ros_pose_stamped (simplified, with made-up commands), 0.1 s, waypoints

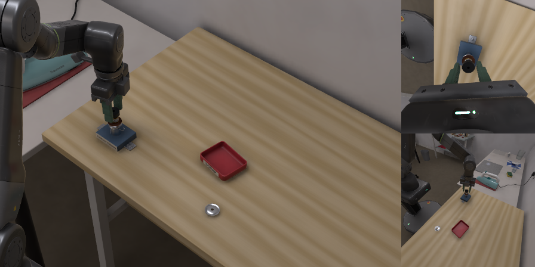R 572 107 96, 0 0 -100, 98 20 0, 40. Camera -334 -731 1254, 59 38 -71, 55 -84 1
pose: {position: {x: 0.5715, y: 0.1069, z: 0.0961}, orientation: {x: -0.632, y: -0.775, z: 0.002, w: 0.001}}
gripper: {position: 0.0396}

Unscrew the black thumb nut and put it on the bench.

pose: {position: {x: 0.5722, y: 0.1069, z: 0.0960}, orientation: {x: -0.743, y: -0.669, z: 0.002, w: 0.001}}
